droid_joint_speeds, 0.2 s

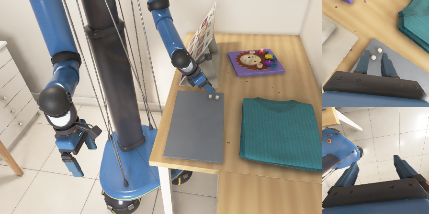R joints 16 -1 110 4 -104 115, 430 -301 176, 9 4 -100, 76 -64 5, 94. L joints -14 -30 105 -37 -76 -84, 265 304 64, 18 56 -81, 96 -29 1, 33. Torso joints 790. Base. Camera 977 -297 794, -67 33 -67, 50 86 -8

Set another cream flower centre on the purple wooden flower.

[0.00, 0.01, -0.01, 0.00, 0.00, 0.00, 0.00, 0.18, 0.13, -0.45, -0.07, 0.35, 0.05, 0.65, 0.001, 0.000, 0.000, 0.00]
